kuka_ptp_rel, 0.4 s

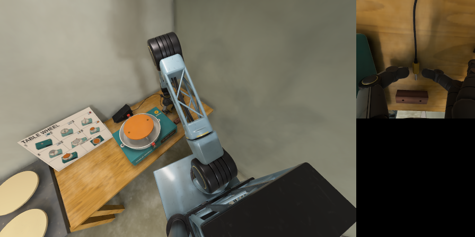R joints -5 52 -11 100 10 35 58, 712 -50 745, -9 -4 -99, 36 -93 1, 28, tips 0 -27 158, 30 124 157, 0 24 160, -30 125 157. Torso joints 485. Camera 7 174 1626, 54 -23 -81, -40 -92 0

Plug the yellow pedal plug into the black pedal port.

PTP_REL {A1 -0.22, A2 0.07, A3 0.00, A4 -0.02, A5 0.04, A6 -0.04, A7 0.19}
GRIP(27.5)
